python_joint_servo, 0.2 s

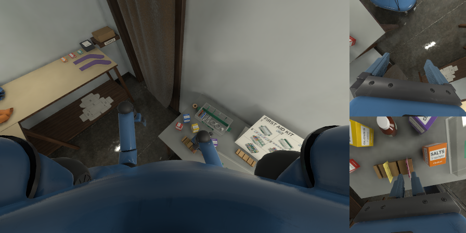R joints -14 -23 115 0 -93 -118, 288 -163 100, 0 0 -100, -74 -67 0, 22. L joints 5 0 112 0 -110 -5, 435 247 196, 4 1 -100, 0 100 1, 94. Torso joints 831. Base. Camera 94 -2 938, 47 -1 -88, -3 -100 0
right.servo_j([-0.246, -0.394, 2.010, 0.001, -1.615, -2.056])
right.gripper.move(0.022)
left.servo_j([0.084, 0.007, 1.952, -0.004, -1.921, -0.086])
left.gripper.move(0.094)
torso.move(0.831)
base.move(0.000, 0.000, 0.000)

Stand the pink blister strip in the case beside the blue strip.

right.servo_j([-0.242, -0.391, 1.969, 0.001, -1.577, -2.061])
